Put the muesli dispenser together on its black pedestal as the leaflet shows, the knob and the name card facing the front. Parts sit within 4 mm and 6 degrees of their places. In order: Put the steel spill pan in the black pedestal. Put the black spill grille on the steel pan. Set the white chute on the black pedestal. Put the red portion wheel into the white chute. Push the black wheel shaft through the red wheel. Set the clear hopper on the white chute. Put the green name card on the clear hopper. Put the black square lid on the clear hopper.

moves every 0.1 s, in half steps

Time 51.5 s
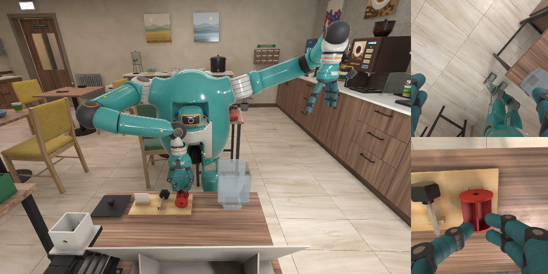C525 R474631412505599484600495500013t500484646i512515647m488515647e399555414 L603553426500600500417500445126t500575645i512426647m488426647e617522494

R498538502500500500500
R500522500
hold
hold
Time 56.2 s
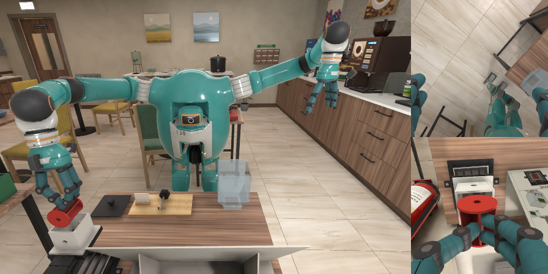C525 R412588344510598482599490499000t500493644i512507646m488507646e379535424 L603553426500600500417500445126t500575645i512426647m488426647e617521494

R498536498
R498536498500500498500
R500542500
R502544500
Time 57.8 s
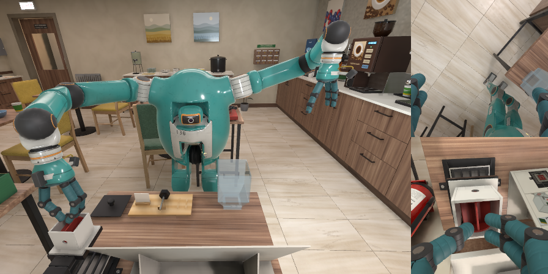C525 R411597343512597481599487499012t500484645i512514646m488513647e378539424 L603553426500600500417500445126t500575645i512426647m488426647e617521494

hold
R500500500t500500501
R502498506t500495501i500505500m500506500
R514490527500500502500t500487500i500513500m500514500
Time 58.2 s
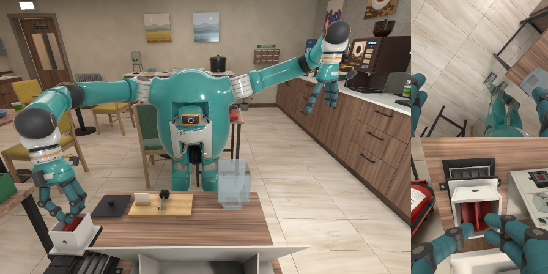C525 R412596344512598481599488499014t500484646i512515646m488514647e377539424 L603553425500600500417500445126t500575645i512426647m488426647e617521494

R529486550498500504500t500479500i500521500m500522500
R539488568498500504500t500482500i500519500m500519500
R541496577498500504500e468478528
R541510579498500504500e472480526
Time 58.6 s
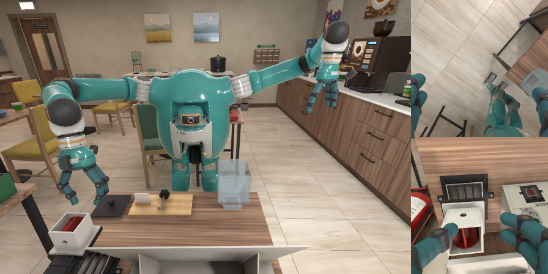C525 R419594358509598480600491499054t500464646i512535646m488535647e370535430 L603553426500600500417500445126t500575645i512426647m488426647e617521494

R543522579498498504500
R541532577498498506500
R539540574498500506500
R539546574498500504500
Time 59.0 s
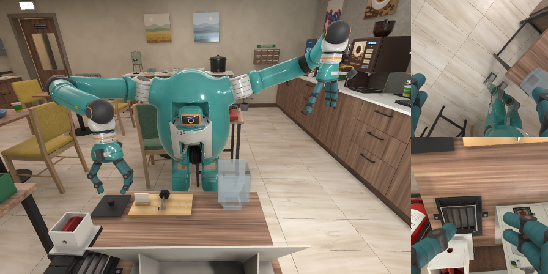C525 R428601375504597478600495500057t500462646i512537646m488537647e367535433 L603553426500600500417500445126t500575645i512426647m488426647e617521494

R541546573498500504500
R541546573498500504500
R541546573498500506500
R541546573e519518481
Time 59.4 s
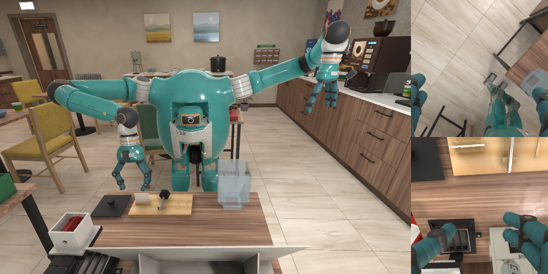C525 R437611392501597476600499500057t500462646i512537646m488537647e368539431 L603553426500600500417500445126t500575645i512426647m488426647e617521494

R541544571500498502500
R539544572
R539548572500500500500
R541550569
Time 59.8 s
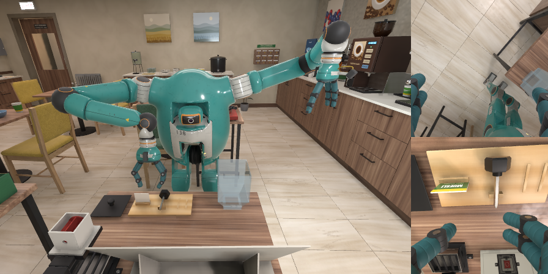C525 R446621408500597476600500500057t500462646i512537646m488537647e374545426 L603553426500600500417500445126t500575645i512426647m488426647e617521494

R541550567
R534546558
R525538544
R514522523
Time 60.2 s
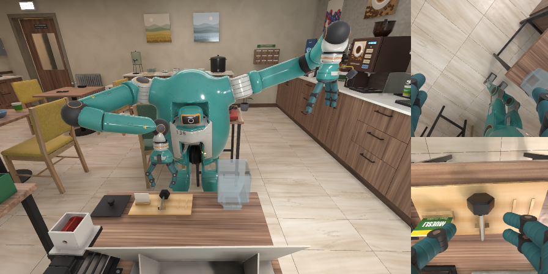C525 R453631421500597476600500500057t500462646i512537646m488537647e382556421 L603553426500600500417500445126t500575645i512426647m488426647e617521494

hold
hold
hold
R498526498
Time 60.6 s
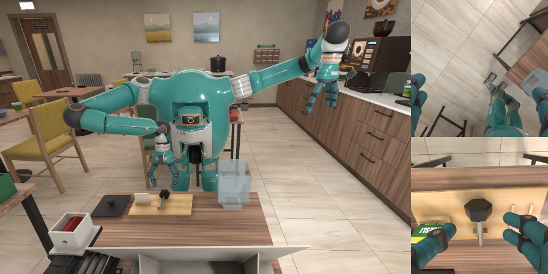C525 R454633421500597476600500500057t500462646i512537646m488537647e383557421 L603553426500600500417500445126t500575645i512426647m488426647e617521494

R496550496
R496554498e504530504
R498546500
R500526500
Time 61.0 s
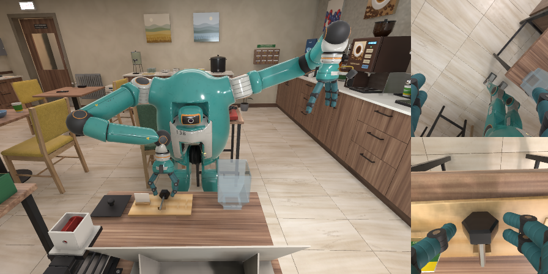C525 R453644421500597476600500500057t500462646i512537646m488537647e383564422 L603553425500600500417500445126t500575645i512426647m488426647e617521494

hold
hold
R500500500t500504500i500496500m500496500
Rt500511500i500489500m500489500
Rt500508498i500494499m500494499
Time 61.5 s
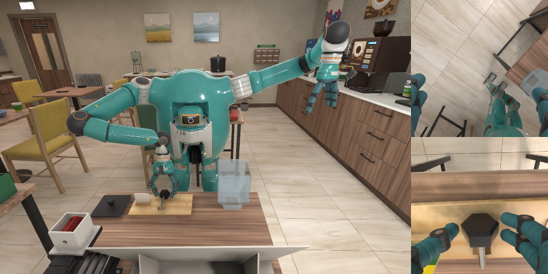C525 R453644421500597476600500500046t500468646i512532646m488531647e383564422 L603553426500600500417500445126t500575645i512426647m488426647e617521494

Rt500502500i500498500m500498500
Rt500501500i500495500m500499500
Rt500512498i500491499m500490499
Rt500525492i500482496m500481495
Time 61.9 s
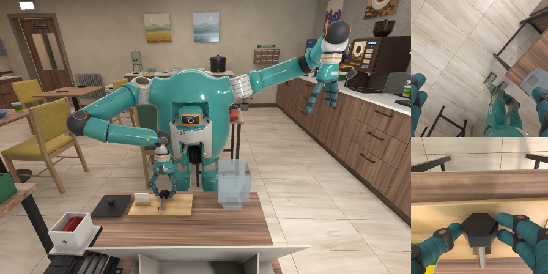C525 R453644421500597476600500500040t500471645i512528646m488529647e383564422 L603553426500600500417500445126t500575645i512426647m488426647e617521494

Rt500532487i500477493m500476492
Rt500528489i500479493m500478493
Rt500523492i500482495m500481495
Rt500516495i500487497m500486497
Rt500515496i500488497m500487497
Rm500488497
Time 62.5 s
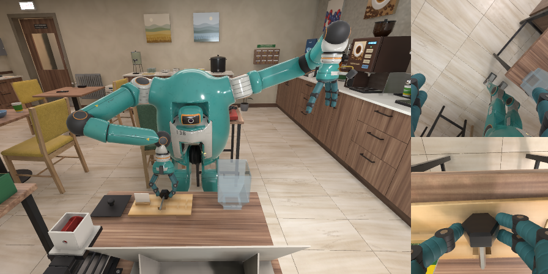C525 R453644421500597476600500500038t500472645i512528646m488528646e383564422 L603553426500600500417500445126t500575645i512426647m488426647e617521494

R500496500t500514496i500489497
R498476498
R492454495t500514496m500489497
R477436488
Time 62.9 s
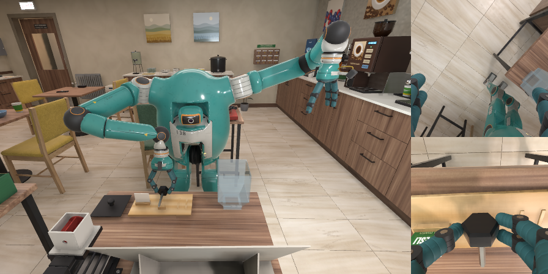C525 R452637420500597476600500500039t500472645i512527646m488528646e382561422 L603553426500600500417500445126t500575645i512426647m488426647e617521494

R465426480
R456428469t500516495i500488497m500487497
R451436459t500518494i500486496m500485496
R448446447500502500500t500519494
